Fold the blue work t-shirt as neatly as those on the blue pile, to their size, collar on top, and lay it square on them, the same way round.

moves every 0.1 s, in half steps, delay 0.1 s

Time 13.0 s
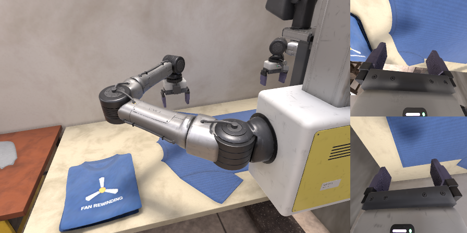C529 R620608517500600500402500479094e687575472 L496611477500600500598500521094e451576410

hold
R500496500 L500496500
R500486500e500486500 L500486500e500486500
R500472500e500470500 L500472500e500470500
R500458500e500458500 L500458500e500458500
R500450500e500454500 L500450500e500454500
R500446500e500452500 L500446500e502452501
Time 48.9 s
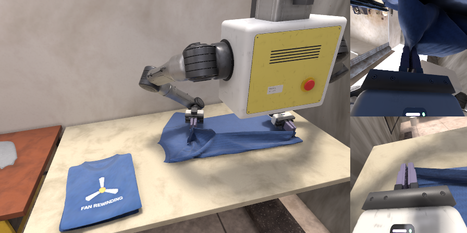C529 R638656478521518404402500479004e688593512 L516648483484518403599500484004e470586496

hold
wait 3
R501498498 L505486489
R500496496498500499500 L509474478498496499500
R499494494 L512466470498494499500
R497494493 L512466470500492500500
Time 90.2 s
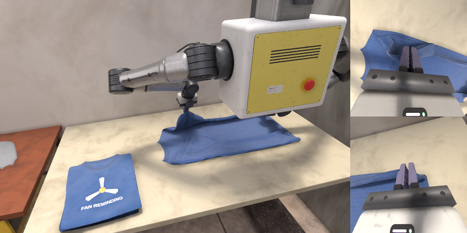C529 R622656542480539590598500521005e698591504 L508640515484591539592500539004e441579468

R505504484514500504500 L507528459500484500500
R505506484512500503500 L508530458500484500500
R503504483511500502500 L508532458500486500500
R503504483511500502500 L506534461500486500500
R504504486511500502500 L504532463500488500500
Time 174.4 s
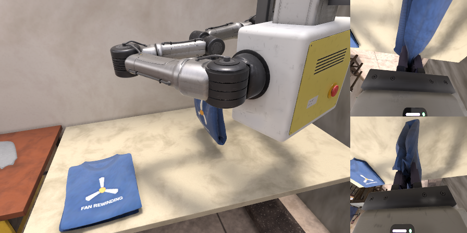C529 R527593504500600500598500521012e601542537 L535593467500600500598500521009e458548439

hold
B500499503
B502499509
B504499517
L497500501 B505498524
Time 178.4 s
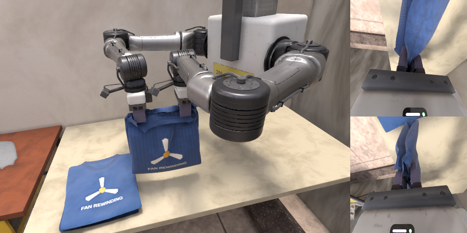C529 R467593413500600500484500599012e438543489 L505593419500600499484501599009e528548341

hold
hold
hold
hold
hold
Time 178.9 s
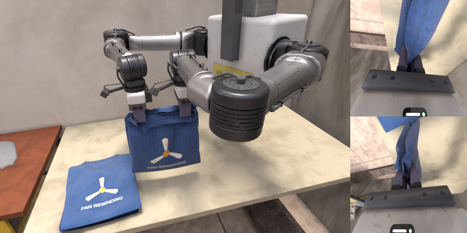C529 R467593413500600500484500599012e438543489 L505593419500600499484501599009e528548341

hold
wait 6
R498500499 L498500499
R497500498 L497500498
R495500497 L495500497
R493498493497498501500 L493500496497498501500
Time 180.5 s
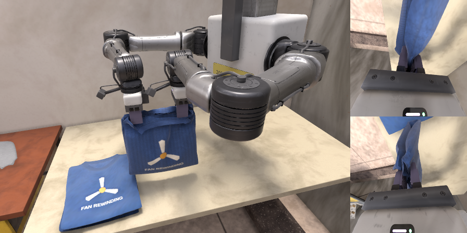C529 R463593410499600498484502599012e438543489 L501593417500600497483503599009e528548341

R476498482494496501500 L476500482494496501500
R474498481494498501500 L474498481494496501500
R472500480494498501500 L471498482494496501500
R472500478493496503500 L471500479494498501500
R469500474493496503500 L469500478493498503500
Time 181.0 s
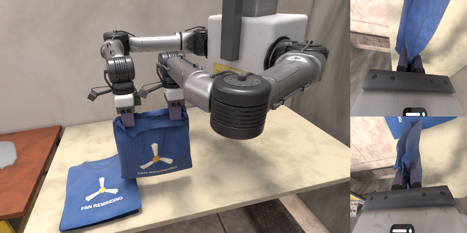C529 R457593406498600494482505598012e438544488 L495593413499600493481506598009e528547341

R466500474494496501500 L467500477493496503500
R465500473493496500500 L464500478494496501500
R465500473492496502500 L463500477494496501500
R463500472492496502500e503496488 L464500475492496502500
R463500472492496502500e503498488 L464500475492496502500
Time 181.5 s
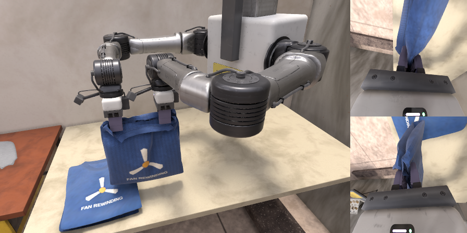C529 R448593399497599488479511597012e439546485 L486593406498599488479511597009e527546341

R461500471492496502500 L462500474492496502500
R461502471492496502500 L460502473492496502500
R461502468492496502500 L460502473492496502500
R461502468491496504500 L460502473493496503500
R461502471492496505500 L460500473493496503500
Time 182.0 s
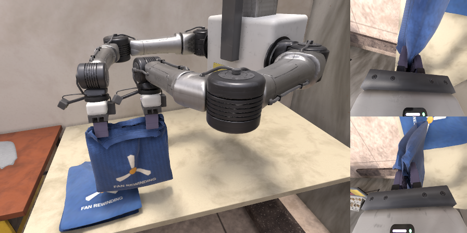C529 R439594392497598482476517596012e440547482 L477594400497598481476517596009e526545343

R461502471493496503500 L460502473492496502500
R462502469492496502500 L461502476492496502500e491488511
R462502469492496502500 L461502476491496504500
R463502472492496502500 L462502474
R465504473492496502500 L464502475493498503500
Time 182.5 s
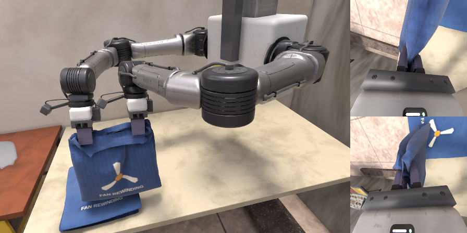C529 R428594383495597475473523594011e442550475 L465594393496597474472524593009e523544346

R465504473492496502500e507502478 L465504476492496502500
R466504474493496503500 L466504479492496502500
R468502475493496503500 L467502477493498503500
R470504476493498503500 L469502478494498501500
R472502478492498502500 L472502480494498501500
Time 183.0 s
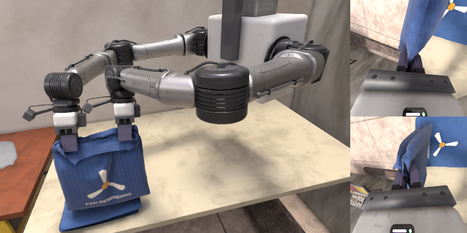C529 R419596377495595470470528591011e445552469 L456595387495595469470528591009e521544349

R472502480 L475504484494496501500
R476504482494498501500 L477504483494496501500
R480504483494496501500 L479502485494498501500
R481504486 L481502486494498501500
R482502487496498502500 L483502489
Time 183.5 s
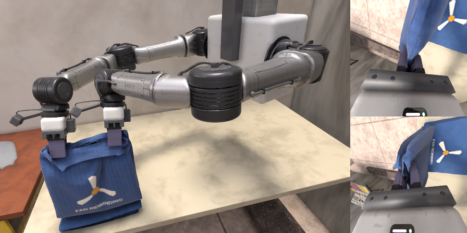C529 R413596372495594465468532589011e448553463 L450596383495594465468532589009e518544352

R486500489496500502500 L485502490496498502500
R487500490496500502500 L488500493
R491500492497498501500 L490500494
R494500494 L493500496
R495500497 L497500498
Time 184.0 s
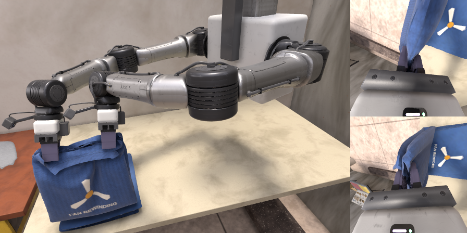C529 R410597369494593463467533588011e450554459 L447597380494593463467533589009e517545353

hold
hold
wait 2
L498500499497498501500
hold
hold
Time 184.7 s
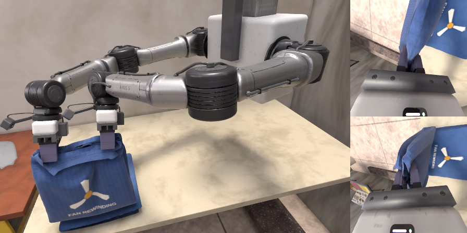C529 R409597369494593463467533588011e450554459 L447597380494593463467533588009e517545353

L500498500500500500500
hold
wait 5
R505500496 L505500496498500499500
R507500493497500501500 L507502493
R509502489 L508502491497500501500
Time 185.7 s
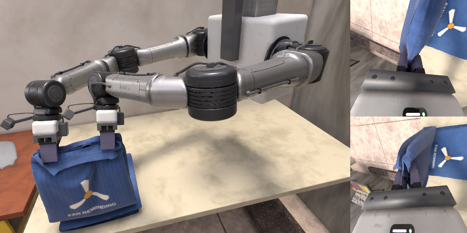C529 R410597369494593463467534588011e450554459 L447597380494592462467534588009e518545353

R508504491 L508502491
R508504491 L508502491
R508504491 L508504491
R507504493 L507504493
R506504494 L506504494
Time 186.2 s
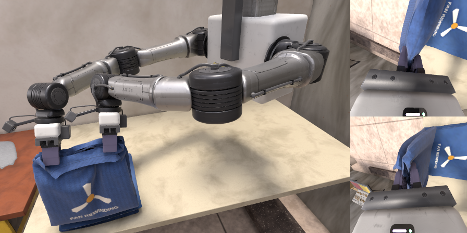C529 R412598366494592462467534588011e451555457 L449598377494592462467534588009e519545350

R505506496 L505504496
R505506496 L505506496
R504506498 L504506498
R503506499 L503508499
R499508502 L500508500
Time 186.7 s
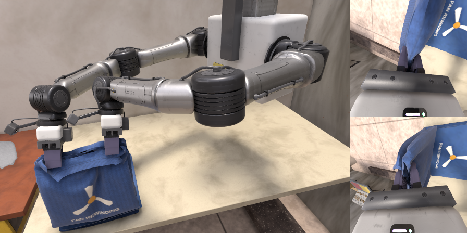C529 R413599366494592462467534588011e451556457 L450599377494592462467534588009e520546349

R498510503 L499508502
R498512503 L500510504
R500512504502500501500 L499512506502500501500e499502502
R499512506 L499512506e499502502
R499512506 L499512506e498502503
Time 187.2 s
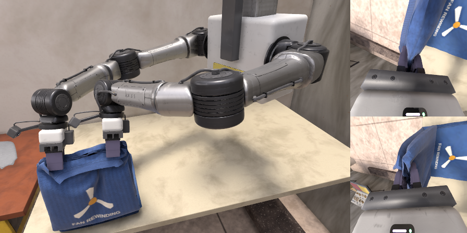C529 R413602367493593463468533589011e451557458 L450603378494593463468533588009e520547350

R497514508 L497514508502500501500
R498518511503498499500 L497516512
R495518516504500500500e495498508 L495518516503500499500
R492520521503500502500 L492520521504500500500
R490520527503500502500 L491520525505500503500
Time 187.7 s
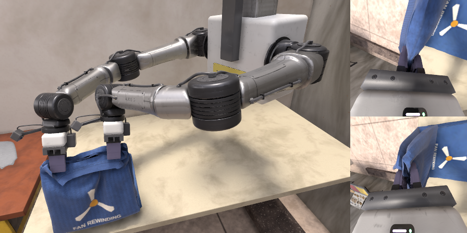C529 R412607370493594465468531589011e449558460 L449607381493594465468531589009e518550351

R490522531506500501500 L491522530505500503500
R491522530506500501500 L490524531506500501500
R488524530506500501500 L490524531506500501500
R490526531506500501500 L490524531505500503500
R490526531506500501500 L490526531505502503500
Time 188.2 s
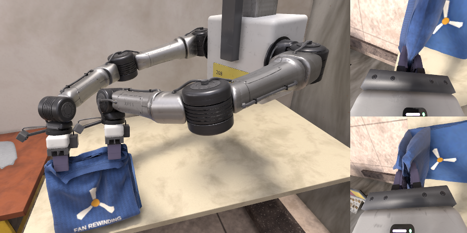C529 R409613378492595471468525591011e447561466 L446613389491595470468526591009e516555355

R490528531505500503500 L490528531506502501500
R490528531505502503500 L490526531506500501500
R489530533508502503500 L489528533506500501500
R489530533508500503500 L489530533506500501500
R489530533508500503500 L490530531508502503500
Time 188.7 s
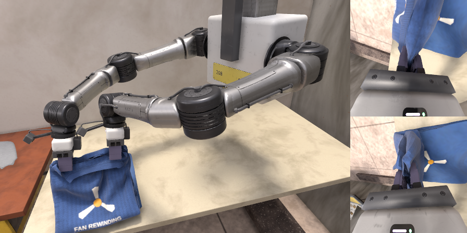C529 R407621386489597476469519593011e444564471 L444621397490596475468520593009e513561361

R490528531506500501500 L490530531507502504500
R491530530508500503500 L489530529507500504500e490516520
R488532530508500503500 L491532530508500503500
R489532529508500503500 L490530531508500503500
R489530529508502503500 L489530529508502503500
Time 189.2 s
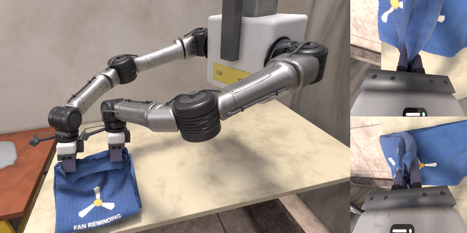C529 R404629394487598482469513594011e443567475 L441629405487597482469514594009e511566366

R490528527508502503500e499506509 L489530529508502503500
R489528529508500503500e497502508 L490528527
R490528527508500503500 L491526525506500501500
R491526525508500503500 L491526525508500503500
R492526524506502501500 L492526524508500503500
